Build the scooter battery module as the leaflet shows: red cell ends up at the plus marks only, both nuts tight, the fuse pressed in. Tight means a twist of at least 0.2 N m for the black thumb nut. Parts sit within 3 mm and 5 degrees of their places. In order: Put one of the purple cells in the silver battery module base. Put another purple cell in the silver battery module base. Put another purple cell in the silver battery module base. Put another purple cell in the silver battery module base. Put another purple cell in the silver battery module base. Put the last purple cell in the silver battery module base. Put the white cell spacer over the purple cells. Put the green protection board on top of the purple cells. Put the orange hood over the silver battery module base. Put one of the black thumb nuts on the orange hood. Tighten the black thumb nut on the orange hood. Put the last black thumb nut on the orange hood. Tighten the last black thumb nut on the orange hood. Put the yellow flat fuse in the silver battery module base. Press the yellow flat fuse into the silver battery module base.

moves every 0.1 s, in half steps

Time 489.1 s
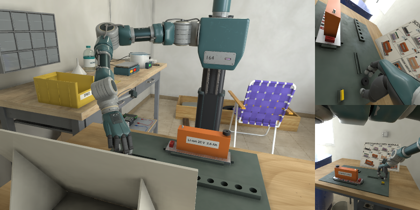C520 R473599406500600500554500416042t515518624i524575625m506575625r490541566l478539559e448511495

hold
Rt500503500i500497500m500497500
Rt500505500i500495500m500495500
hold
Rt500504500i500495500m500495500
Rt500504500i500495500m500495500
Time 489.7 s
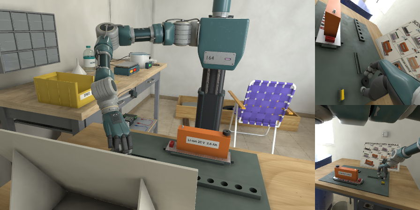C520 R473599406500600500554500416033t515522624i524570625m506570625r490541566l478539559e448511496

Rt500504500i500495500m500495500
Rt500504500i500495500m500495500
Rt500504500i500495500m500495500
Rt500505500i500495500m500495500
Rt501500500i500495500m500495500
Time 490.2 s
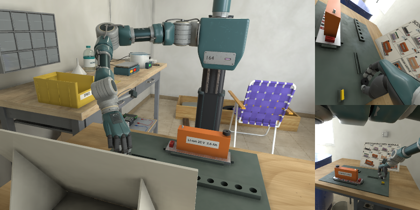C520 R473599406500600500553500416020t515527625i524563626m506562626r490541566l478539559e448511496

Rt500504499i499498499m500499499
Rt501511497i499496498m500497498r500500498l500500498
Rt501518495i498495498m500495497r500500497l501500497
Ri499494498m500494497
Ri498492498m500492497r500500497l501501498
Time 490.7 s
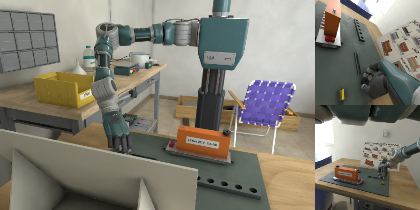C520 R473599406500600500553500416017t515530624i524562625m506562625r490541563l479539557e448511496

Rr500500497l501500498
Rl500500498
Rr500500497l500500498
hold
R504496502r500501497l500501498
R504480502
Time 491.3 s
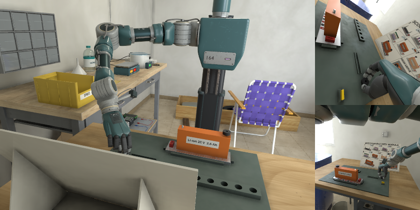C520 R473599406500600500553500416017t515529624i524562626m506561625r490541558l479541553e448511496

R504464502500498500500
R511456501500490500500r499501498l500501498
R517462502500478500500
R523472503500468500500
R524482506500464500500
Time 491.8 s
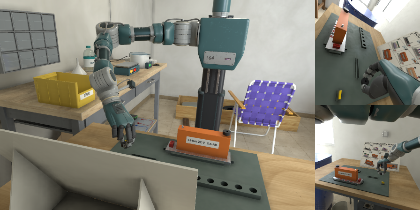C520 R476590407500600499567500426017t515529624i524562626m506561625r490542556l478542551e447509497

R526488507500462500500
R526488507500462500500e504502480
R528488506500462500500
R527488505500462500500
R527488505502462501500
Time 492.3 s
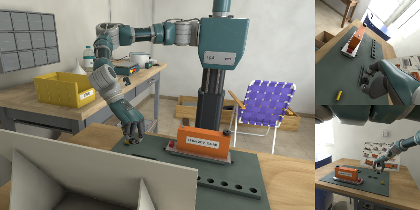C520 R482587408500600499588500453017t515529624i524562626m506561625r490542556l478542551e448510493

R526488507502462501500
R526488507500462500500
R526488507500462500500
R527488505502462501500e510496469
R527488505502462501500e511494467
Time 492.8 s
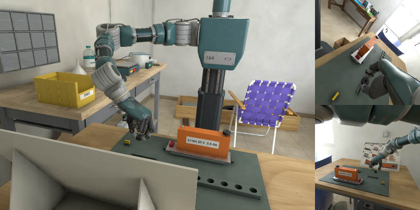C520 R488585409499600499599501486017t515529624i524562626m506561625r490542556l478542551e450511486

R527488505501462498500e512498465
R526488507500462500500
R526488507500462500500
R526486507502462501500
R526488507502462501500
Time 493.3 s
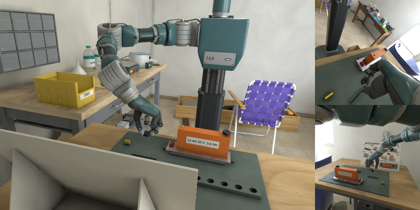C520 R495582411500600500598500521017t515529624i524562626m506561625r490542556l478542551e453510478

R527488505500462500500
R526488507500462500500
R526488507502462501500e517492468
R527488505502460501500e520490463
R527488505500462500500
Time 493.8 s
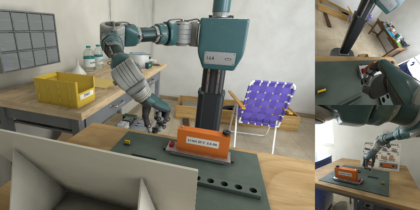C520 R501579412500600500584500553017t515529624i524562626m506561625r490542556l478542551e457509470

R526488507500462500500
R526486507500462500500
R526488507502462501500
R527488505502462501500
R527488505500462500500e522490471
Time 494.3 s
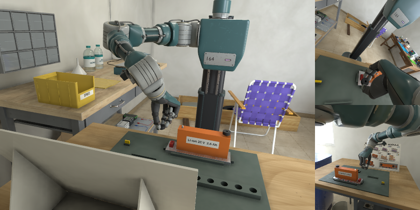C520 R507576414500600500561500579017t515529624i524562626m506561625r490542556l478542551e462508463

R526488507500462500500
R526490507499462502500
R528492508500462500500
R527486505500462500500
R526486507502462501500
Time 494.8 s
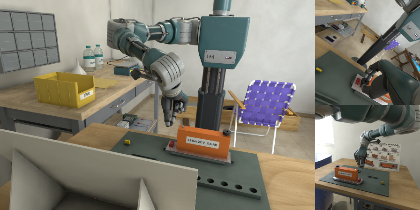C520 R513573415500600500531500595017t515529624i524562626m506561625r490542556l478542551e467506456

R526488507502462501500e523488474
R526488507500462500500
R526488507500462500500
R526486507500462500500t500515496i499492497r500501500
R527488505499462502500
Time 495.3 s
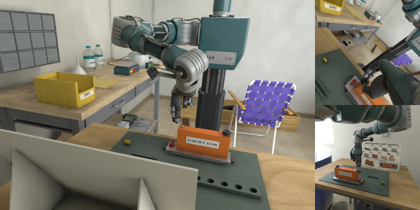C520 R519570416500600500497500600017t514529624i524562625m506561625r490542556l478542551e473504451

R528488506499462502500e525474479
R526490507500462500500e527466478
R524492506502464501500e526474480
R518508505502472501500e519492485
R513524505500482500500
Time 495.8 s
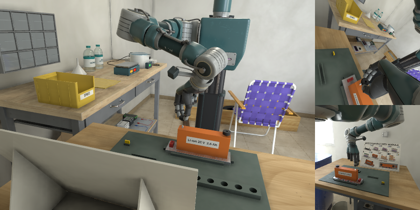C520 R525570418500600500467500594017t514529624i524561625m506561625r490543556l478542551e479499445

R507522504
R504510502
hold
hold
R502506501
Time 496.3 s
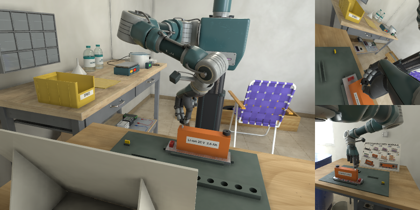C520 R525572418500600500465500594017t514529624i524561625m506561625r490543556l478542551e480500445

R502514501t503515496i499493498
R502516501
R502514501
R504508502
hold
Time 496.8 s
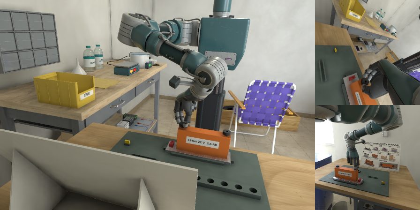C520 R525576418500600500465500594017t515529624i524561625m506561625r490543556l478542551e480502445

hold
R502500501500524500500
R502500501500550500500
R502502501500578500500
R502502501498598499500
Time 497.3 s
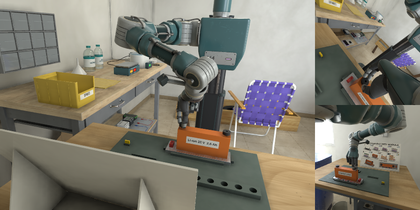C520 R525576418500600500506500600017t515529624i525561625m506561625r490543556l478542551e477504447

R502502501498608499500e448504547
R502502501500610500500
R502502501500610500500e440498566
R501502503498610499500
R501502503497610501500e441496582
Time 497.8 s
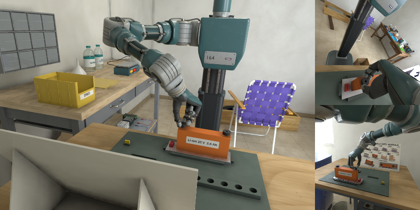C520 R525576417500600500586500550017t514529624i525561625m506561625r490543556l478542551e462505462

R501502503500610500500
R502502501500612500500e457482581
R502502501498608499500
R501502503497590501500e479460552
R501502503497570501500
